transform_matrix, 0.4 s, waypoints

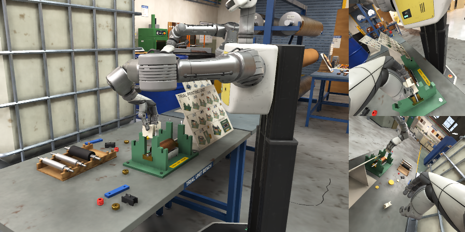R 407 -449 351, 0 0 -100, 57 82 0, 34, tips 14 26 134, 25 76 136, 7 76 136, -11 76 131. L 439 139 187, -19 11 -98, 56 83 -1, 19, tips 16 -33 134, 24 -68 136, 6 -68 135, -11 -67 131. Base. Camera 318 1279 539, 2 -97 -26, -100 -3 2
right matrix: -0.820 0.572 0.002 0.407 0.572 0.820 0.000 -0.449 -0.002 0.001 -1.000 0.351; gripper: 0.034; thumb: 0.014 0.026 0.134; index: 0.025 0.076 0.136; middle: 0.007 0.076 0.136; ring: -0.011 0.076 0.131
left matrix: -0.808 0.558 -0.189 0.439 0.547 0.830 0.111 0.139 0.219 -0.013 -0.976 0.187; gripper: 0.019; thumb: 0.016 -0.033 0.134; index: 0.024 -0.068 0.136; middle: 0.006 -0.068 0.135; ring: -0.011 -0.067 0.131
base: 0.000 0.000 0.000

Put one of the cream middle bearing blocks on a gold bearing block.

right thumb: 0.015 0.026 0.134
left matrix: -0.808 0.558 -0.188 0.439 0.547 0.830 0.111 0.139 0.218 -0.013 -0.976 0.170; gripper: 0.004; thumb: 0.016 -0.065 0.121; index: 0.022 -0.049 0.128; middle: 0.006 -0.060 0.132; ring: -0.011 -0.062 0.129
